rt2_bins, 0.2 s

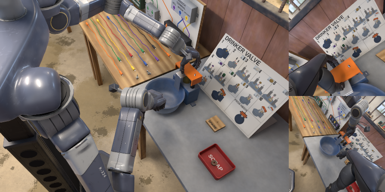R 362 -70 233, 0 0 -100, 72 70 0, 96, tips 16 -12 123, 24 105 124, 6 106 126, -10 40 66, -21 40 59. L 617 151 187, 1 -3 -100, -97 -24 -1, 53, tips 15 -11 124, 24 -78 125, 6 -78 125, -10 -43 56, -22 -41 51. Base. Camera 215 -581 978, 15 61 -78, 97 -25 -1

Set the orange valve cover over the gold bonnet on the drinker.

0 128 128 128 128 128 128 0 128 128 128 128 128 128 128 128 128 128 128 128 128 128 128 128 128 129 128 128 128 152 127 146 131 129 120 129 128 119 130 128 128 128 128 128 128 128 128 128
